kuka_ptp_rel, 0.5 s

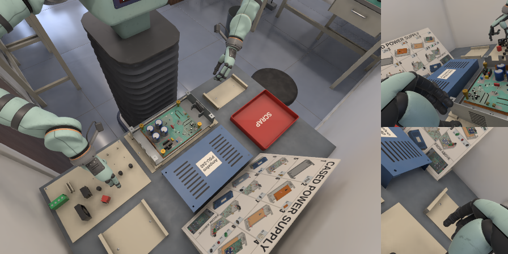R joints 31 83 -55 106 58 -39 61, 454 -398 96, 0 4 -100, 100 2 0, 42, tips 13 2 105, 13 77 105, 5 36 62. L joints 74 74 -105 123 -12 -9 127, 381 125 152, -13 -49 -86, -83 53 -18, 20, tips 13 -23 104, 18 -56 105, 4 -55 106. Torso joints 323. Base. Camera 699 -352 731, -31 37 -88, 65 75 8

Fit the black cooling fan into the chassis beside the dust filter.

R: PTP_REL {A1 4.17, A2 2.98, A3 -7.07, A4 -19.53, A5 33.00, A6 13.30, A7 -42.74}
L: GRIP(20.0)
